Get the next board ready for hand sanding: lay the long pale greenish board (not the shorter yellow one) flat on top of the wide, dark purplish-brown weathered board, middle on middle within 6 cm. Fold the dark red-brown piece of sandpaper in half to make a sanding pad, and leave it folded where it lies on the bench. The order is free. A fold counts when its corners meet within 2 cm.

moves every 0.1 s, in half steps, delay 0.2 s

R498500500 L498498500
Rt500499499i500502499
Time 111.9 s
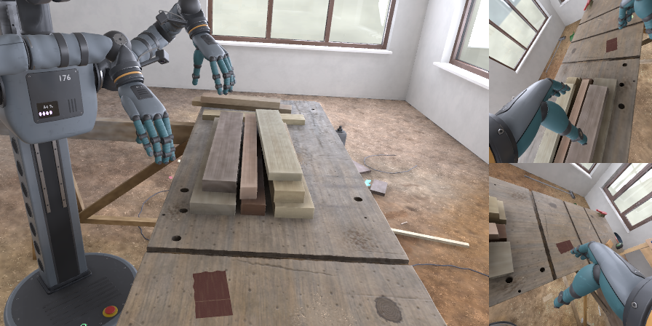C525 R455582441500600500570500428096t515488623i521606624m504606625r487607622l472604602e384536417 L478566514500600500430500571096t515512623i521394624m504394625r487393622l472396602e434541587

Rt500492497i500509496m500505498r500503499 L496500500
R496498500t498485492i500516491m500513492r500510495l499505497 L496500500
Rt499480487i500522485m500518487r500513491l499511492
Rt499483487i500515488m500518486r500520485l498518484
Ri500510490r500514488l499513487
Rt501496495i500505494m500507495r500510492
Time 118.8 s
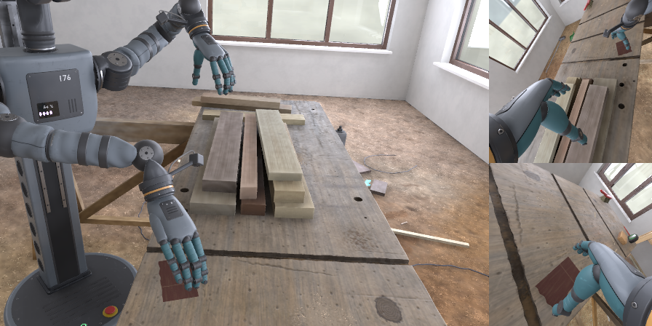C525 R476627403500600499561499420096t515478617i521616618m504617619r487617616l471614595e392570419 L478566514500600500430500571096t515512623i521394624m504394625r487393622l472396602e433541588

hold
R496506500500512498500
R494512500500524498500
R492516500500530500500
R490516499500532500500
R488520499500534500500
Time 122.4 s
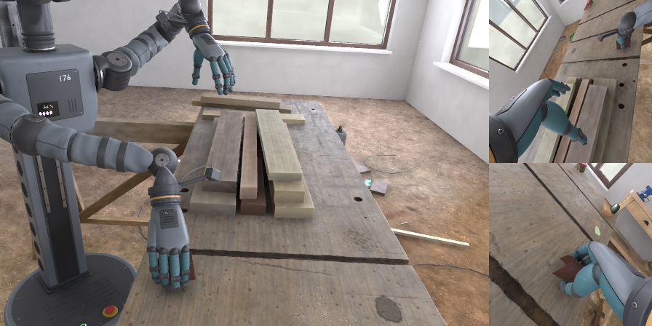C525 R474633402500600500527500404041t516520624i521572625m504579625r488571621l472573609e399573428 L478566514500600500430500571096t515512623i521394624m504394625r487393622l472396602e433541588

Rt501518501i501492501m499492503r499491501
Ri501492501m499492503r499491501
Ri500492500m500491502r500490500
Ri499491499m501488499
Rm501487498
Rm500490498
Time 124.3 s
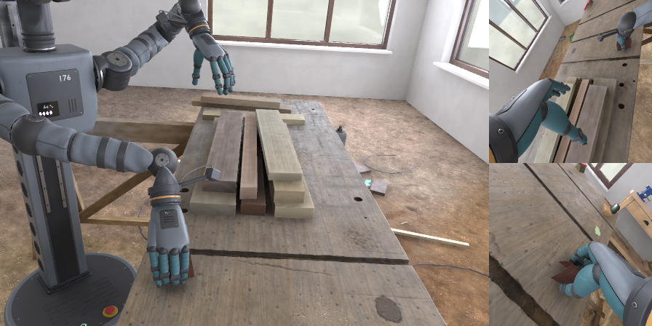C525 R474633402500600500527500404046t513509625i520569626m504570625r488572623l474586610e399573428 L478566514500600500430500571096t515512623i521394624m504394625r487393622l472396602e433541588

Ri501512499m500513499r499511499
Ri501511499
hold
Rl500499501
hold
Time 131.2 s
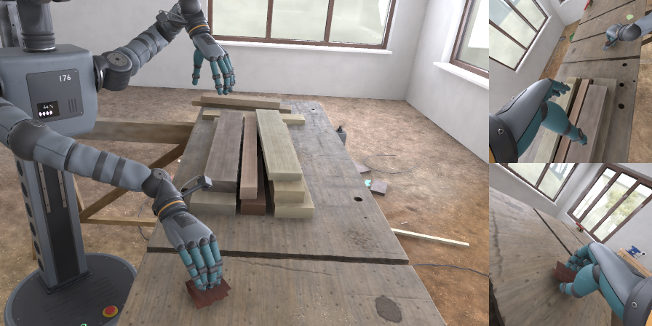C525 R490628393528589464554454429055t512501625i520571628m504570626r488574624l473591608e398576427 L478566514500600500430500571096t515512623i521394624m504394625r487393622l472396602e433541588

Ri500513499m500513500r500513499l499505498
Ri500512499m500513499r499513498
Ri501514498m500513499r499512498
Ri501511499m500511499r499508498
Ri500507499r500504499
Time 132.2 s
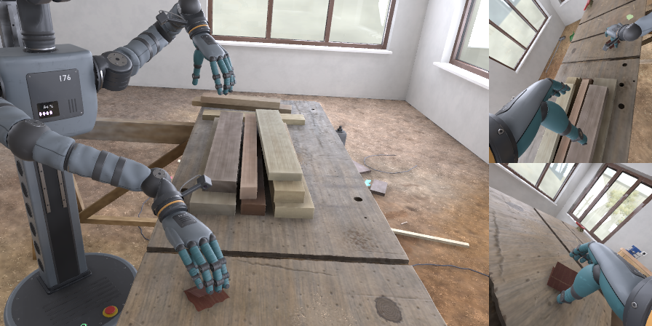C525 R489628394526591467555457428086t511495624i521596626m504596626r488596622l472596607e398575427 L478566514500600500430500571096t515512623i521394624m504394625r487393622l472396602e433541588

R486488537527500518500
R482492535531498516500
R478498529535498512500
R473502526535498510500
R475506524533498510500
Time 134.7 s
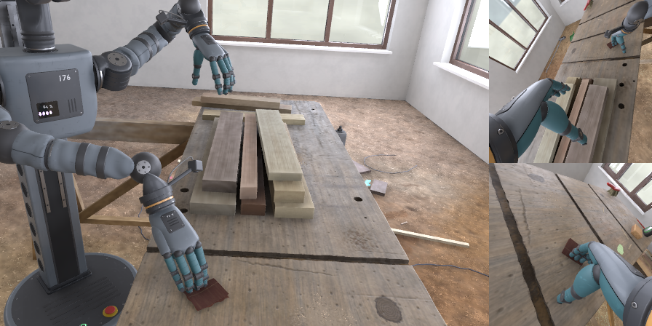C525 R478633406507599511561504421086t511495624i521596626m504596625r488596622l472596607e392574419 L478566514500600500430500571096t515512623i521394624m504394625r487393622l472396602e434541587

R490466507
R489452513
R487448515
R487452513
R490468507
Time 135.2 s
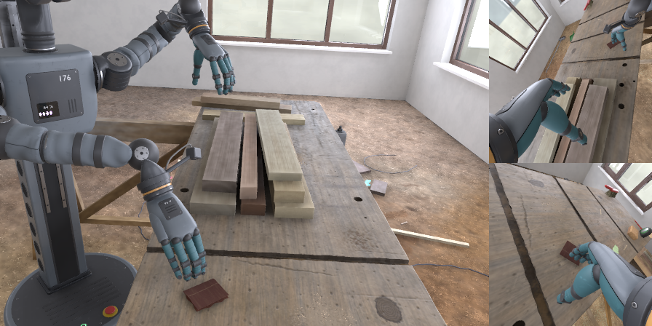C525 R476624408507599511561505421086t511495624i521596626m504596626r488596622l472596607e390569416 L478566514500600500430500571096t515512623i521394624m504394625r487393622l472396602e433541588

hold
hold
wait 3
R498500502
R500500502
hold
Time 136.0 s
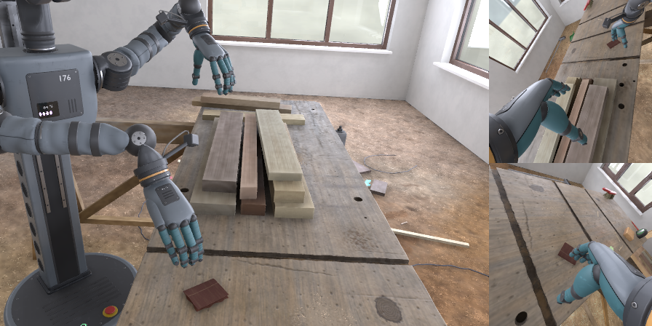C525 R476620409507599512561505421086t511495624i521596626m504596626r488596622l472596607e389567415 L478566514500600500430500571096t515512623i521394624m504394625r487393622l472396602e433541588

hold
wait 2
Li501500500r500508501l500501501
Li502500500m501500500r500538496l502520507
Lm502500500r502563471l505552498
Li502500500r502554450l507562471
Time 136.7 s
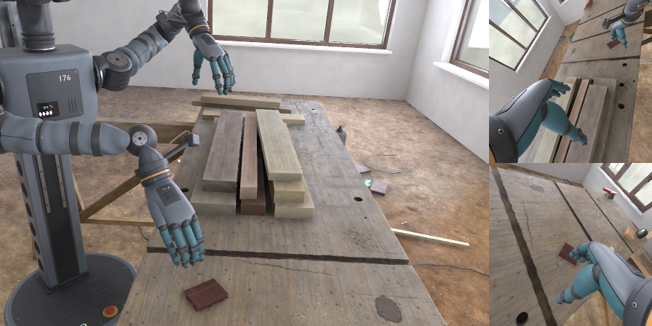C525 R476620409507599512561505421086t511495624i521596626m504596626r488596622l472596607e389567415 L478566514500600500430500571096t515512623i522395624m504394625r487407623l472401605e433541588

Lr502527451l505541452
Lr501505473l502514462
Ll500500482
Lr500499497
R484490497 L508506508500496500500r500500498l501500498
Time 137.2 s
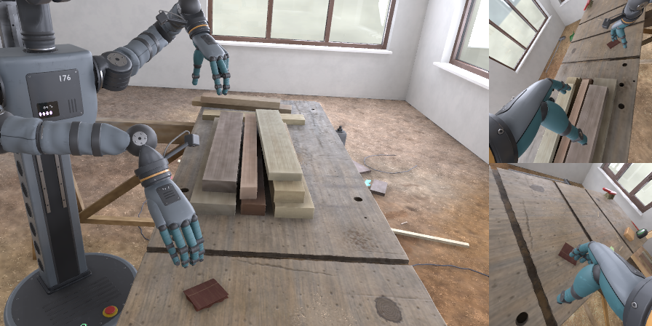C525 R476620409507599512561505421086t511495624i521596626m504596626r488596622l472596607e389567415 L478566514500600500430500571096t515512623i524395624m506394625r490460568l478462562e433541588

R462472494496500500500 L527520522500486500500r500500499
R439456492494498502500 L546536535500476500500
R423444491494498504500 L561546546500470498500
R415438489494498504500 L569550552500468498500
R413436489492498504500 L573552554500466498500
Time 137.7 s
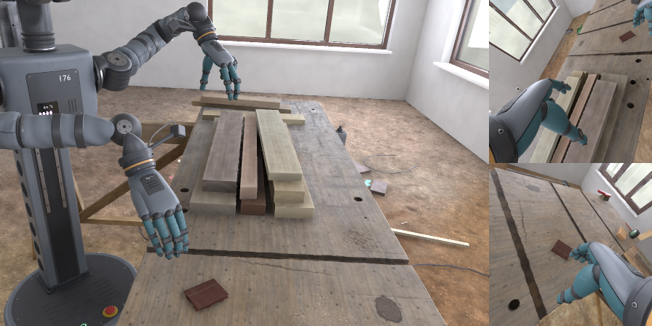C525 R464611407505600508561503421086t511495624i521596626m504596626r488596622l472596607e379562407 L488573521500600500420500559096t515512623i524395624m506394625r490460566l479461560e431541589

R415438489492498506500 L573554554502464500500
R419440489494496506500 L573554554502464500500
R429448490494496504500 L573552554500466498500
R444460493496498504500 L573552554500466498500
R462474496 L573552554502464498500
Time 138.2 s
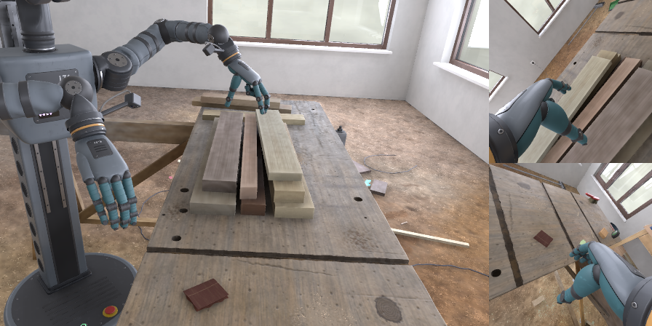C525 R442595404502600501563500422086t511495624i521596626m504596626r488596622l472596607e362553400 L509588535499600499405500530096t515512623i524395624m506394625r490460566l479461560e435541587

L573554552502464498500
L567550548500468498500
R498500500 L557540541500474498500
L538526528502482498500
L515510511
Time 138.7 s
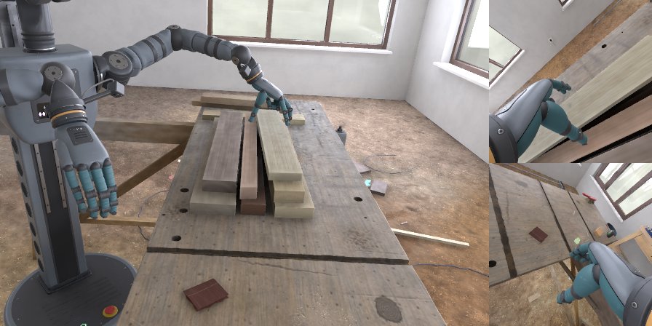C525 R438592403500600500563500423086t511495624i521596626m504596626r488596622l472596607e358551399 L528602549500600500400500500096t515512623i524395624m506394625r490460566l479461560e445546583

L500500502500498498500
hold
hold
L498498498500500500500
L498500498
L500516498500498500500
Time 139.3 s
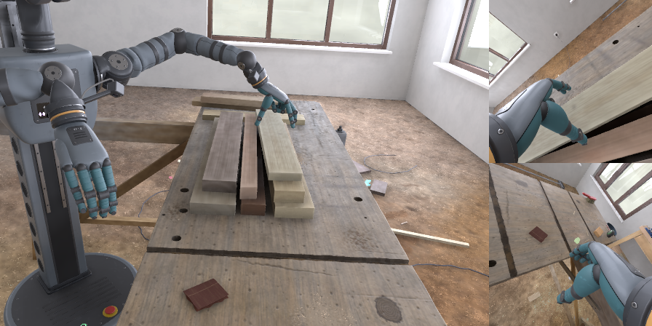C525 R438592403500600501563500423086t511495624i521596626m504596626r488596622l472596607e358551399 L531603551500600500400500497096t515512623i524395624m506394625r490460566l479461560e447547582

L502534496
L502542498500498500500
L500540500
L498534500
L496526500
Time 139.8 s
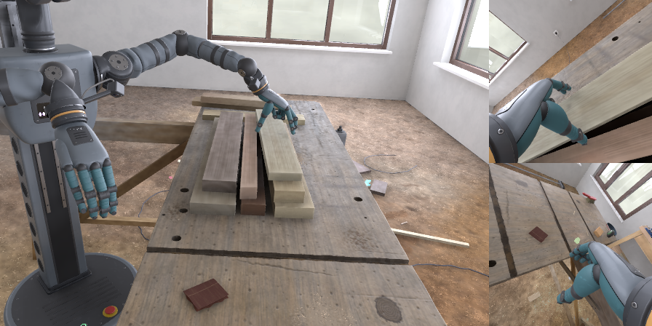C525 R438592403500600501563500423086t511495624i521596626m504596626r488596622l472596607e358551399 L531611550500600500400500495096t515512623i524395624m506394625r490460566l479461560e449549581

L496512500
hold
hold
L498498500
hold
hold
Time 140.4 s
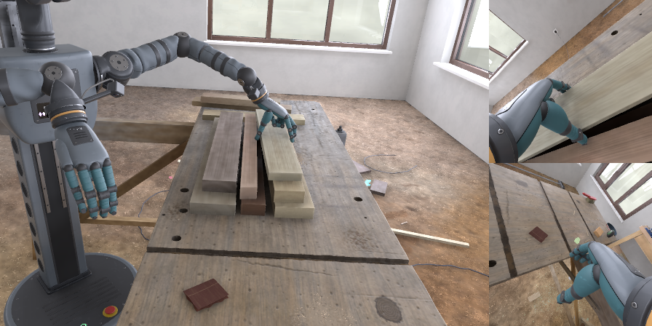C525 R438592403500600501563500423086t511495624i521596626m504596626r488596622l472596607e358551399 L531616550500600500400500495096t515512623i524395624m506394625r490460566l479461560e449549581

hold
L496496500
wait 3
Lt500495501i500508501m500505500
hold
Lt500496501i500507500m500505500
Li499500500m500505500
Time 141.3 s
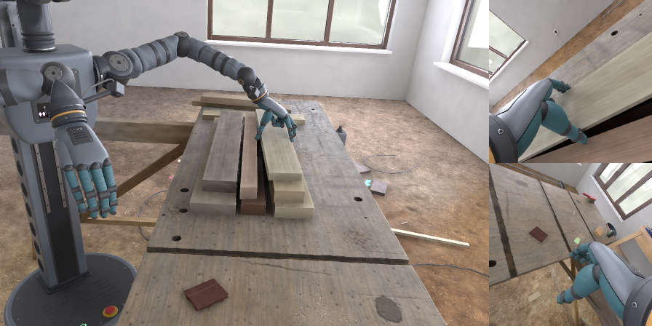C525 R438592403500600501563500423086t511495624i521596626m504596626r488596622l472596607e358551399 L531615550500600500400500495094t515509624i524401625m506398625r490460566l479461560e449549581

Li500499500m500505500
Lm500505500
Lt500491502i500506501l500499499
Lt501472503i499514502m500512500r500500498l500500498
Lt501455500i499522502m500520499r500500497l501500497
Lt502450498i499525501m500523498r500500497l501500497
Lt502452497i499526501m500524498r500500497
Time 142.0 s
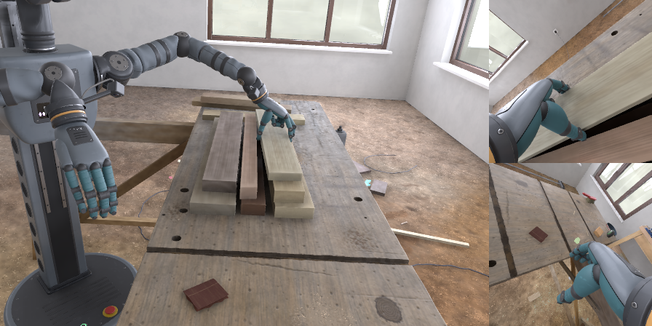C525 R438592403500600501563500423086t511495624i521596626m504596626r488596622l472596607e358551399 L531615550500600500400500495088t515505625i524402625m506402625r490460565l479461558e449549581

Lm500525498r500500497l501500497
Lr500500497
Lr500500497l500500498
Lr500499497l500500498
hold
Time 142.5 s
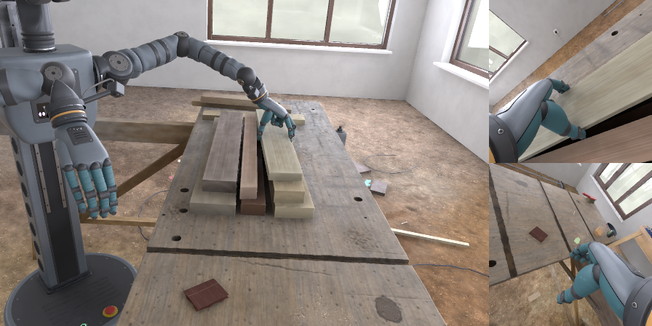C525 R438592403500600501563500423086t511495624i521596626m504596626r488596622l472596607e358551399 L531615550500600500400500495086t515503625i524402625m506402625r490461560l479461554e449549581

Lr500499498l500499498
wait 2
L498496500t502454497r500499499l500499499
L498494500
L498490500
L498484500r499499499l500499499
L498478500
L498474500500500500500
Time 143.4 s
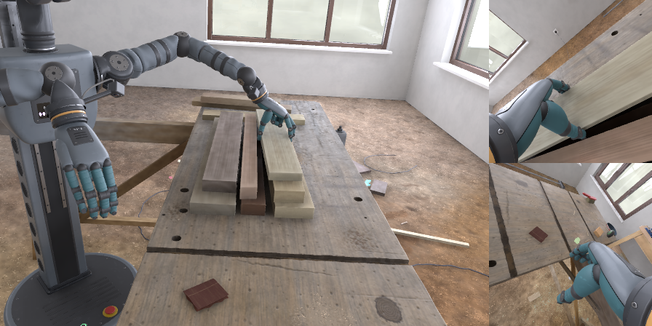C525 R438592403500600501563500423086t511495624i521596626m504596626r488596622l472596607e358551399 L531615550500600500400500495086t516503625i524402625m506402625r490459557l478459551e449549581

L496480498
L496482500
hold
hold
L498494498
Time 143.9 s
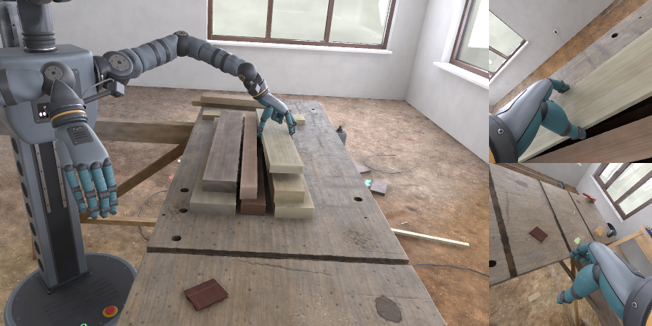C525 R438592403500600501563500423086t511495624i521596626m504596626r488596622l472596607e358551399 L531611550500600500400500495086t516503625i524402625m507402626r490458556l478458551e448548581

L492494498
L482494499
L470494500
L460492500500502500500
L450494501500504500500
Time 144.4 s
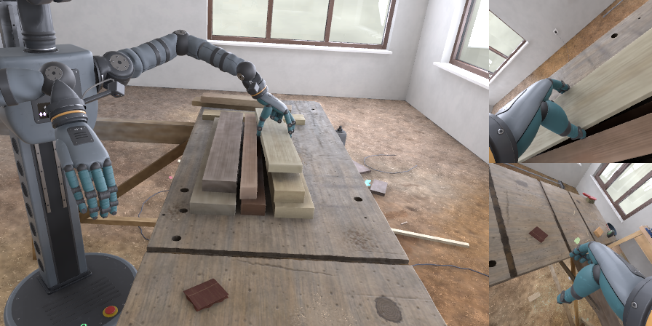C525 R438592403500600501563500423086t511495624i521596626m504596626r488596622l472596607e358551399 L529612550500600500400500495086t516503625i524402625m507402626r490458556l478458551e446546582

L442494501
L436494500500502500500
L432492500500504500500
L428494500500504500500
L428494500500504500500
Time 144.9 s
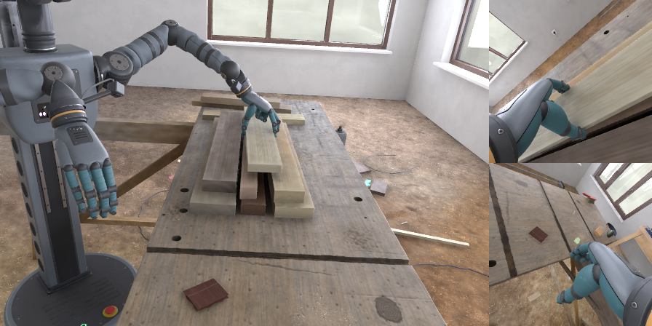C525 R438592403500600501563500423086t511495624i521596626m504596626r488596622l472596607e358551399 L514611550500600500400500498086t516503625i524402625m507402626r490458556l478458551e435538586

L432494500
L436494500500504500500
L442498499
L454506501500502502500
L470512500
